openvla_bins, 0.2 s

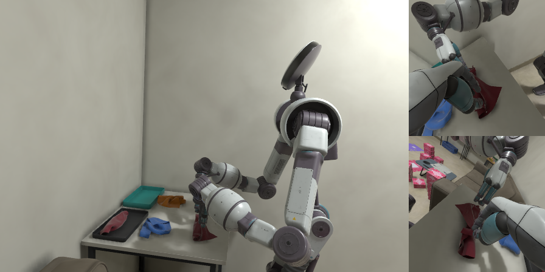R -20 406 1520, -6 99 13, -16 12 -98, 0, tips 21 54 151, 30 68 154, 6 64 153. L -5 426 1366, -6 98 16, -2 16 -99, 17, tips 22 -40 153, 30 -77 154, 6 -77 154. Base. Camera 704, 6 -99 -14

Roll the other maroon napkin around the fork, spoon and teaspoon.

128 128 128 128 128 128 0 128 128 128 128 128 128 128 128 128 145 134 132 128 122 126 22 128 125 128 128 129 128 128 129 128 128 128 128
